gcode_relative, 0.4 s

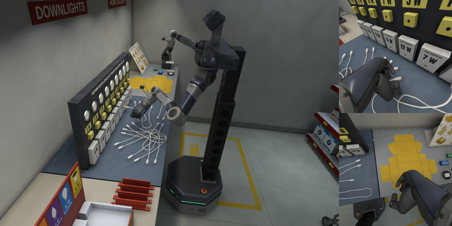R 356 -387 302, -27 51 -82, 69 -49 -53, 10, tips 17 29 106, 18 65 108, 6 43 75, -10 41 66, -21 39 59. L 514 154 69, 34 -32 -88, -52 -85 10, 11, tips 17 -29 106, 17 -65 108, 7 -44 74, -10 -40 66, -21 -39 59. Base. Camera 227 1400 850, 3 -86 -50, -99 -8 8

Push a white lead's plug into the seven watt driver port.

T1 G91 G1 X-0.3 Y0.4 Z0.2 A0.0 B0.0 C0.0 S9.4
T2 G91 G1 X-6.9 Y24.5 Z-26.0 A4.0 B-3.3 C-6.3 S11.2
